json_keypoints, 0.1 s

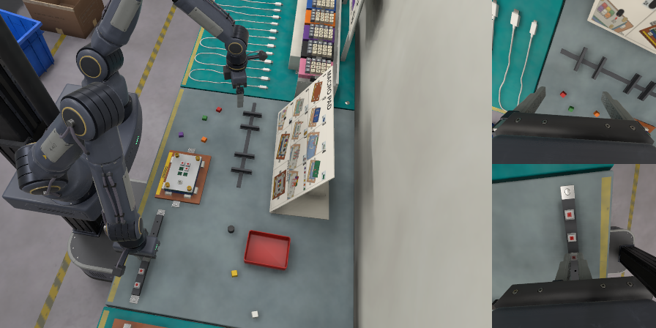R 309 -306 836, 0 0 -100, -100 0 0, 13. L 477 298 927, 1 0 -100, 34 -94 0, 110. Base. Camera 636 -608 1912, -7 53 -85, 99 16 2
{"right": {"points": [309.0, -305.8, 955.5, 325.4, -305.8, 835.5, 292.4, -305.8, 835.5]}, "left": {"points": [476.6, 298.4, 1047.1, 499.1, 237.0, 927.4, 455.5, 359.0, 926.8]}, "base": [0.0, 0.0, 0.000]}

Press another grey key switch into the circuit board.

{"right": {"points": [308.8, -305.3, 955.1, 318.8, -305.3, 835.1, 298.8, -305.3, 835.1]}, "left": {"points": [476.6, 298.4, 1047.1, 499.1, 237.1, 927.3, 455.5, 359.1, 926.8]}}
